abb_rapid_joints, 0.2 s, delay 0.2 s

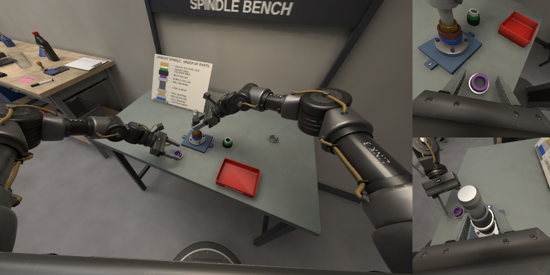R joints 87 8 -106 60 -27 28 -107, 661 74 135, 6 76 -64, 100 -8 -1, 50. L joints 86 41 -123 90 -11 25 -118, 558 166 46, 6 -76 -64, -100 -9 0, 68. Torso joints 749. Camera 130 3 623, 67 3 -74, 4 -100 0
T_ROB_R: MoveAbsJ [86.7,8.2,-106.2,60.4,-26.8,27.6,-107.3], vmax, fine, tool0;
T_ROB_R: g_MoveTo 49.9;
T_ROB_L: MoveAbsJ [85.9,41.3,-123.2,89.8,-11.4,25.0,-117.8], vmax, fine, tool0;
T_ROB_L: g_MoveTo 68.0;
Set_torso [748.9];

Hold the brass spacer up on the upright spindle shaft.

T_ROB_R: MoveAbsJ [95.3,10.3,-103.0,65.3,-31.9,29.1,-102.2], vmax, fine, tool0;
T_ROB_R: g_MoveTo 39.7;
T_ROB_L: MoveAbsJ [90.2,36.3,-120.5,81.4,-15.3,32.0,-113.8], vmax, fine, tool0;
T_ROB_L: g_MoveTo 51.1;
